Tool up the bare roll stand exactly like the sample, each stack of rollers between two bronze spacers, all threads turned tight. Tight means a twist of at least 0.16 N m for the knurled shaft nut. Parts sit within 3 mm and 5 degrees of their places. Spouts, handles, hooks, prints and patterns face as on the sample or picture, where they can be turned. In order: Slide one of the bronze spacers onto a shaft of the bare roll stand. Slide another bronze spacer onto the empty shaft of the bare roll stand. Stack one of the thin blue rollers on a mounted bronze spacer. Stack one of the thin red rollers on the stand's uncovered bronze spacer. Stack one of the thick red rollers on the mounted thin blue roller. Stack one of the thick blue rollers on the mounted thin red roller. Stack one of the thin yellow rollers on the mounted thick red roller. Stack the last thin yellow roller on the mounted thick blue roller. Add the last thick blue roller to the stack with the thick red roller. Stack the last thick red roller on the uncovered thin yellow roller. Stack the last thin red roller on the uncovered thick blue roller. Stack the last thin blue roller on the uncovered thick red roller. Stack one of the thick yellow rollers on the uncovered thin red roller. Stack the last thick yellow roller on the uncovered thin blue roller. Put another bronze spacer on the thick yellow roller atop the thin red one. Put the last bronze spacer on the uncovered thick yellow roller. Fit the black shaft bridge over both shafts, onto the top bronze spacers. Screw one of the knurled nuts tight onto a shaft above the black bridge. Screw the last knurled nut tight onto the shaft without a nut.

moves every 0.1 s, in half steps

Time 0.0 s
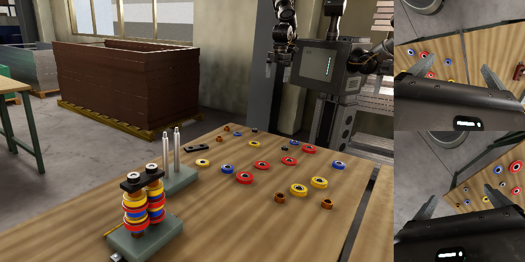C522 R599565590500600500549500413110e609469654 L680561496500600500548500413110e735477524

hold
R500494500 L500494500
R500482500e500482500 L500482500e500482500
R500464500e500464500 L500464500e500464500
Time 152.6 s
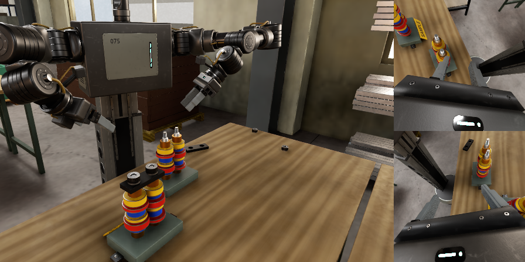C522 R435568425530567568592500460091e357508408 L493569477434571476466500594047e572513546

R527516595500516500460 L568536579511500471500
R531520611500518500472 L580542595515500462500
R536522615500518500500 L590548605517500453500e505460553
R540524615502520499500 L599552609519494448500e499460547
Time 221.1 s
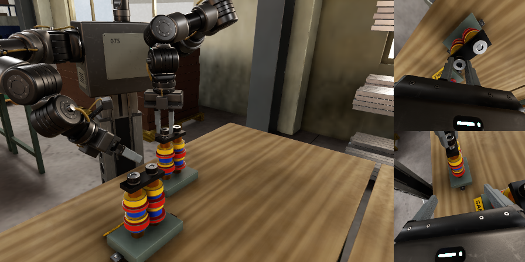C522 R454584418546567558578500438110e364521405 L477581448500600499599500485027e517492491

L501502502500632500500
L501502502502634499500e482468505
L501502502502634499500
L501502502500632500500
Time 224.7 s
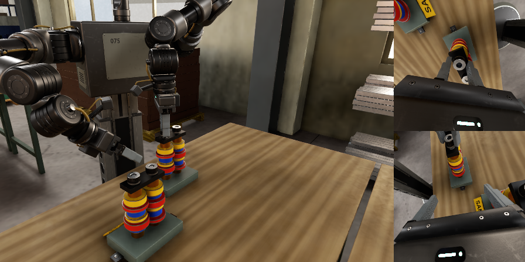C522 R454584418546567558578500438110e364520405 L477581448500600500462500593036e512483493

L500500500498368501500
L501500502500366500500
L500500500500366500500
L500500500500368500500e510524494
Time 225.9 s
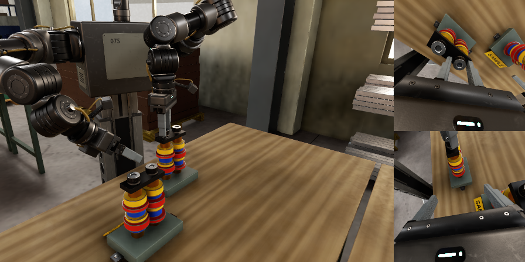C522 R454584418546567558578500438110e364520405 L477582448500600500491500400036e517492491

L500500500500368500500e498498501
L502498499500366500500e497492502
L498498501500368500500e503500501
L500500500500366500500e500498500
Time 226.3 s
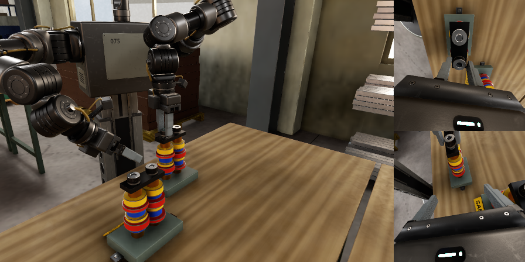C522 R454584418546567558578500438110e364521405 L477581448500600500571500430036e517492491

L501502502500366500500
L500500500500368500500e503504501
L500500500498376501464e503502501
L500500500500418500500
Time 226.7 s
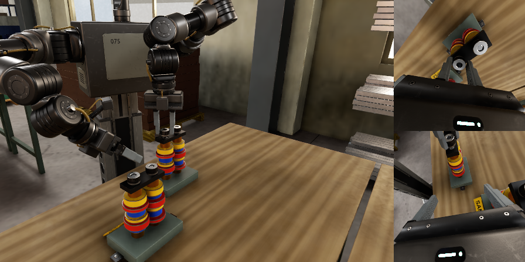C522 R454584418546567558578500438110e364521405 L477582448500600500600500506027e517493491

L499500503500462500500
hold
hold
hold
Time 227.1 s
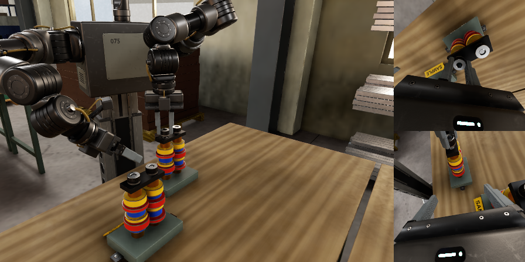C522 R454584418546567558578500438110e364521405 L477582448500600500599500515027e517493491

L501500502500550500500
L501500502500598500500
L501500502500630500500e485470506
L501500502500634500500
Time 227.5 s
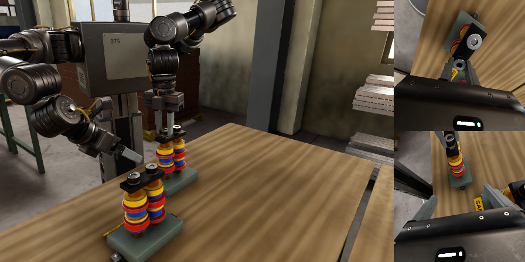C522 R454584418546567558578500438110e364521405 L477582448500600500589500454026e516490491

L501500502500634500500
L501500502502632499500e481470506
L501500502502634499500
L501500502500634500500
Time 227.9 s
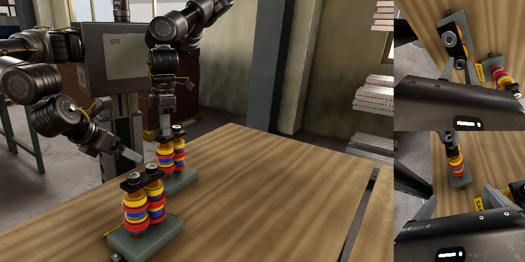C522 R454584418546567558578500438110e364521405 L477582448500600500521500402026e513484493

L501500502500634500500e476468507
L501500502499634498500
L501500502499632498500
L501500502499632498500e488488502
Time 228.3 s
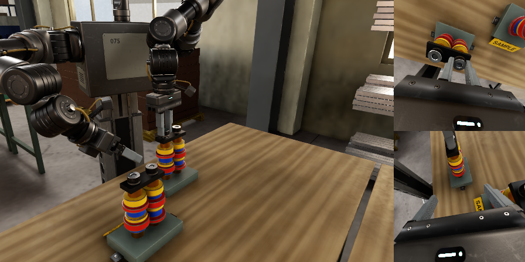C522 R454584418546567558578500438110e364521405 L477582448500600500437500422026e508479494

L501500502500632500500e500500500
L501500502502632499500e499502498
L500500500500632500500e497500499
L500500500499634498500e502504499
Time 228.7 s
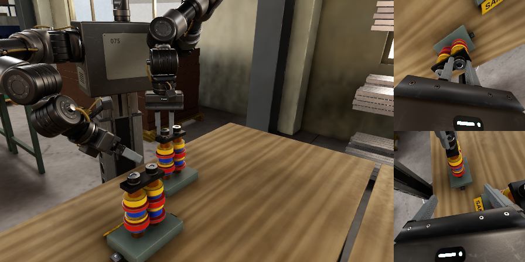C522 R454584418546567558578500438110e364520405 L477582448500600500400500499026e508479494

L500500500499632498500
L500500500500632500500e500500500
L500500500500634500500e497500499
L500500500500634500500e502502499
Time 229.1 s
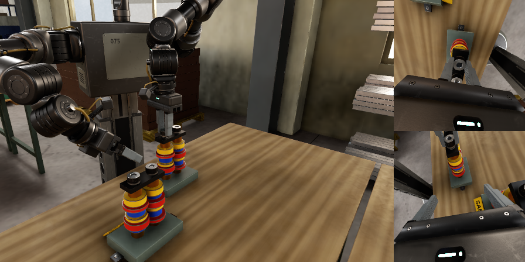C522 R454584418546567558578500438110e364521405 L477582448500600500436500577026e508479494

L500500500500632500500e502502499
L500500500500632500500e500500500
L500500500500634500500e500500500
L500500500499634498500e500500500
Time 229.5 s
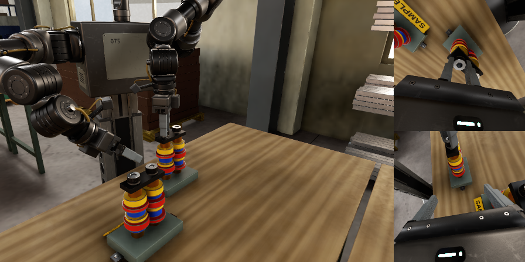C522 R454584418546567558578500438110e364521405 L477582448500600500519500598026e508479494

L500500500500632500500
L501500502500626500510
L501500502500586500500
hold
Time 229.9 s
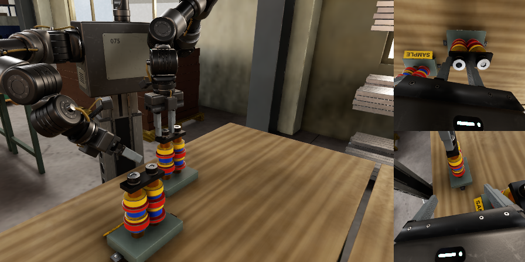C522 R454584418546567558578500438110e364521405 L477582448500600500578500563036e506477494

L500500500
L500500500500500500500
hold
hold
L498498501500450500500
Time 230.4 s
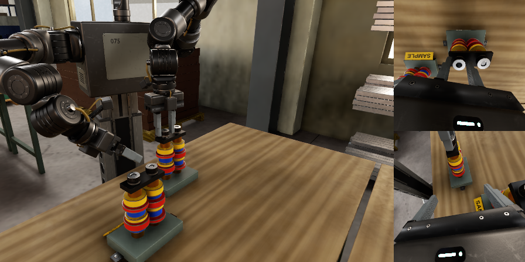C522 R454584418546567558578500438110e364521405 L477582448500600500578500562036e506477494

L500500500500402500500
L500500500500370500500
L503500501500366500500
L500500500500368500500
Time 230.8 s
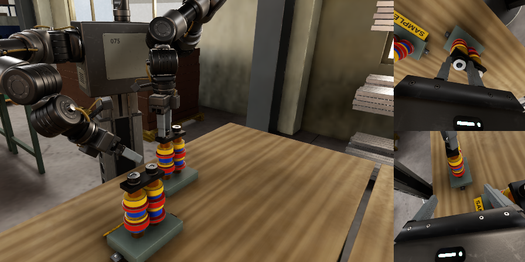C522 R454584418546567558578500438110e364521405 L477582448500600500516500599036e510481493

L501500502500368500500
L500500500500368500500
L500500500500366500500
L500500500500366500500
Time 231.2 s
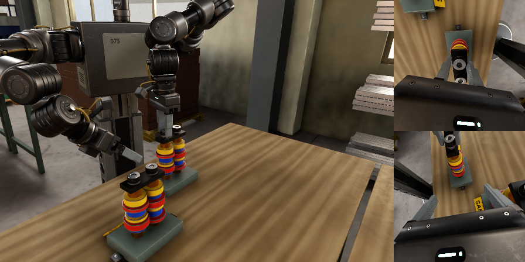C522 R454584418546567558578500438110e364521405 L477582448500600500434500575036e515487492

L501500502500368500500
L501500502499366498500
L500500500499368498500e502512496
L500500500500368500500e499504498
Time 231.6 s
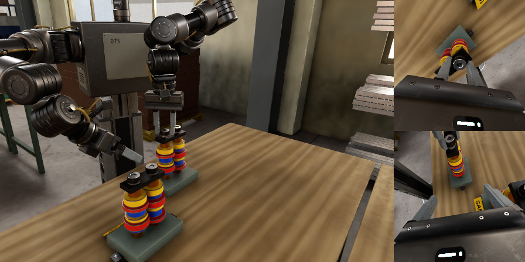C522 R454584418546567558578500438110e364521405 L478582448500600500400500496036e517493491

L498500501500368500500e496494500
L498500501500366500500
L500500500500366500500e498496501
L500500500498368501500
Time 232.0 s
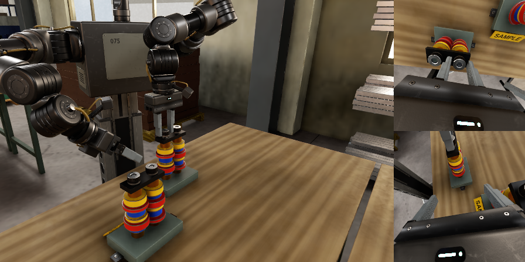C522 R454584418546567558578500438110e364521405 L477582448500600500440500420036e517493491

L501500502500368500500e498494501
L498500501500368500500e500500500
L500500500500368500500e496494500
L500500500500368500500e502504499
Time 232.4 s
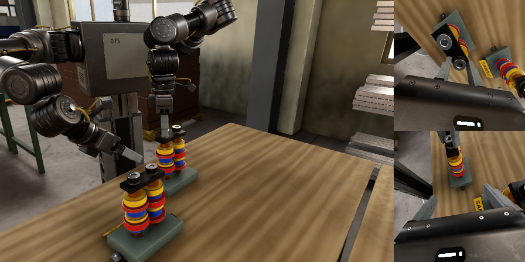C522 R454584418546567558578500438110e364521405 L477582448500600500524500403036e517492491

L501498502500368500500e501498502
L501500502500366500500e503502501
L500500500500368500500e499494503
L500500500498366501500
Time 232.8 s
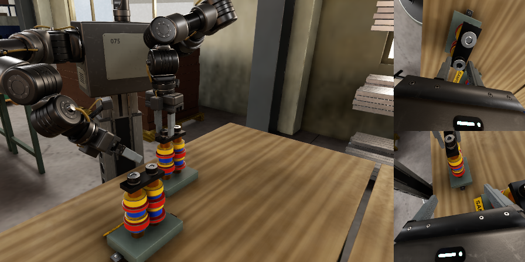C522 R454584418546567558578500438110e364521405 L477582448500600500590500457036e517492491

L500500500498374501464e505514497
L500500500500416500500
hold
L500498500500492500500
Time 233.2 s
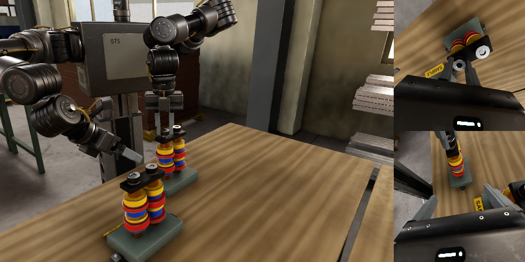C522 R454584418546567558578500438110e364521405 L477582448500600500599500515027e518494490

hold
hold
hold
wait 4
L502498499500550500500
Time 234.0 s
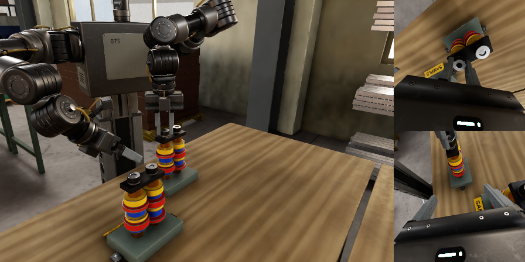C522 R454584418546567558578500438110e364521405 L477582448500600500599500515027e518494490

L502498499500600500500
L502498499500628500500e488468507
L500498500500632500500
L500498500500632500500
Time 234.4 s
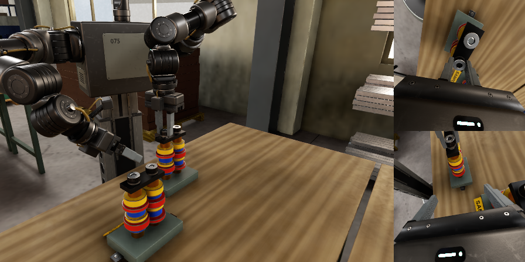C522 R454584419546567558578500438110e364521405 L477582448500600500584500445027e516490491

L500498500500634500500
L500498500500634500500e479466507
L500498500500632500500
L500498500500634500500
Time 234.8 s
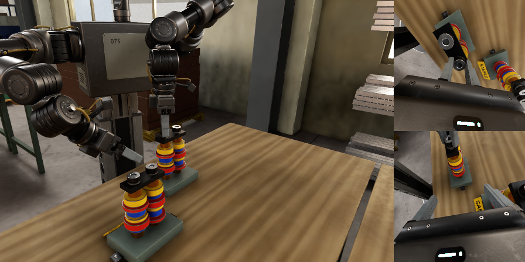C522 R454584418546567558578500438110e364521405 L477582448500600500510500400027e513484493

L500498500499632498500
L500498500499632498500e472468507
L500498500499632498500e480478505
L501498502499634498500
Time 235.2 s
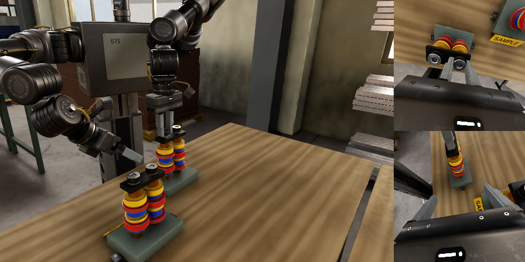C522 R454584418546567558578500438110e364521405 L477582448500600500429500429027e508479494

L501498502500632500500e498496501
L501498502500632500500e500500500
L501498502500634500500e502502499
L501498502499632498500e502502499
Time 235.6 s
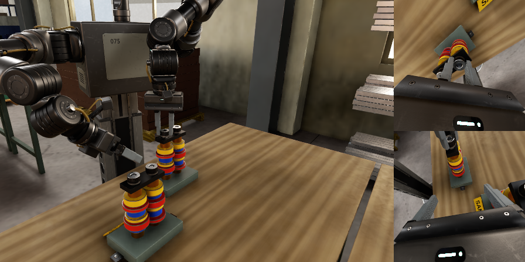C522 R454584418546567558578500438110e364521405 L477582448500600500401500511027e508479494

L501498502499632498500e500500500
L501498502500632500500e498498501
L501498502500632500500e500500500
L501498502499632498500e498498501
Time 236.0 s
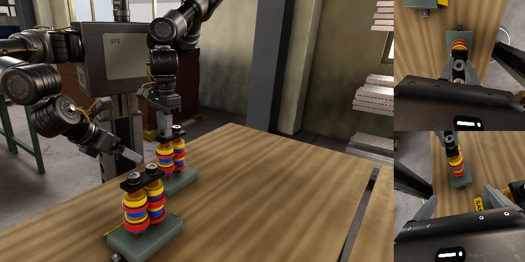C522 R454584418546567558578500438110e364521405 L477582448500600500444500583027e508479494

L503498501499634498500e500500500
L503498501499634498500e498498501
L503498501499632498500e498496501
L503498501499634498500
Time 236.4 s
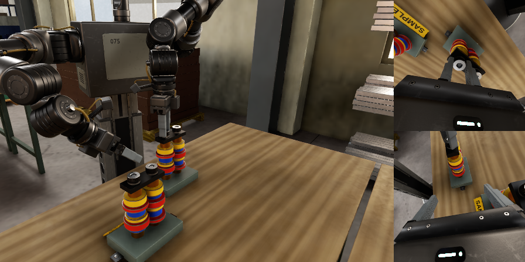C522 R454584418546567558578500438110e364521405 L477582448500600500529500596027e508479494

L503498501500626500510
L502498499500584500509
L502498499499536498500
hold
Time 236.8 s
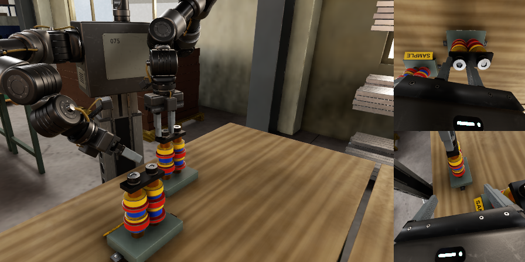C522 R454584418546567558578500438110e364521405 L477582448500600500578500563036e505477494

hold
L499500503500500500500
hold
hold
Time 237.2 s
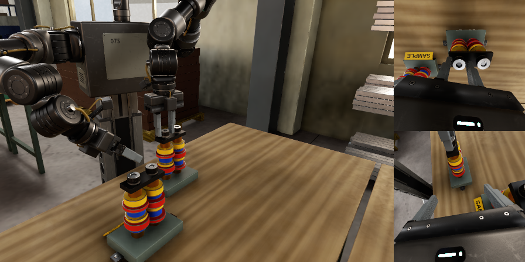C522 R454584418546567558578500438110e364521405 L477582448501600500578500562036e505476494

hold
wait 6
L500500500500450500500
L500500500500402500500
L500500500498372501500
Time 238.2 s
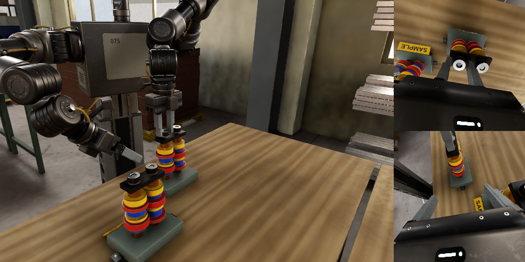C522 R454584418546567558578500438110e364521405 L477582448501600500557500582036e507478494

L502500499498368501500
L500500500498368501500
L500500500500366500500
L499500503500368500500
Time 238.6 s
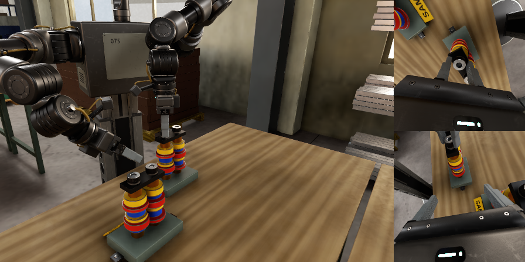C522 R454584418546567558578500438110e364521405 L477582448500600500472501596036e512484492

L500500500500368500500
L500500500500368500500e516526496
L500500500500368500500
L500500500500368500500
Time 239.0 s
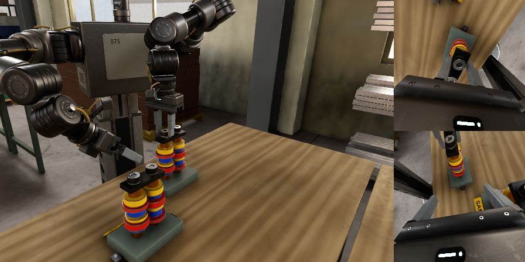C522 R454584418546567558578500438110e364521405 L477582448500600500408500540036e515489491

L500500500500366500500
L501500502500366500500e506508499
L501500502500368500500
L498500501500366500500e498494501
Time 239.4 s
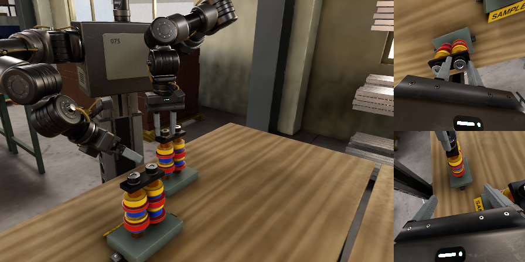C522 R454584418546567558578500438110e364520405 L478582448500600500411500454036e517493491

L498500501500368500500e500502500
L500500500499368498500e497492502
L500500500500366500500
L500500500500366500500e498496501
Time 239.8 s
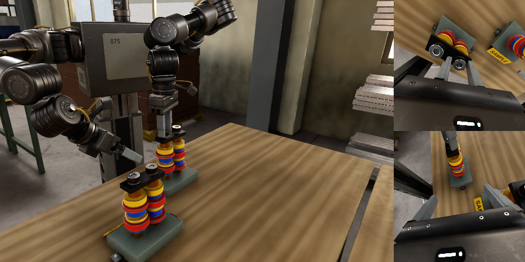C522 R454584418546567558578500438110e364521405 L477582448500600500480500402036e517493491

L501500502500366500500
L501500502500368500500e497490502
L498500501500368500500
L500498500500366500500e498494501
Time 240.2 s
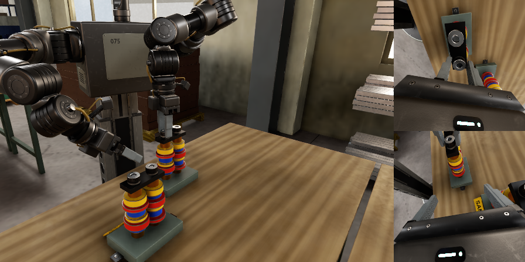C522 R454584418546567558578500438110e364521405 L477582448500600500563500422036e517493491

L500500500500366500500
L502500499500368500500e501498502
L500500500498374501464e503500501
L501498502500416500500
